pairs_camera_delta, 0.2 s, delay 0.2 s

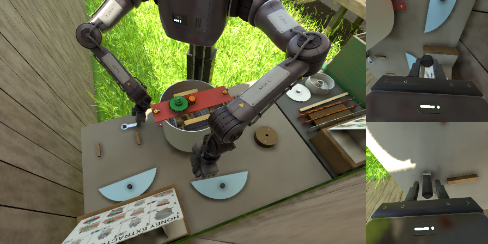R -265 -2 1080, -32 56 77, 21 83 -52, 41. L 51 179 690, -23 58 78, 30 81 -51, 31. Base. Camera 945, -1 -53 -85

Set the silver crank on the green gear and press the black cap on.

R: position x=+0 y=+0 z=-1 rotation rx=-0.4 ry=-0.1 rz=+0.1 grip=-40 | L: position x=+0 y=+0 z=+0 grip=-31 | base forward=+0 left=+0 turn_left=+0.0
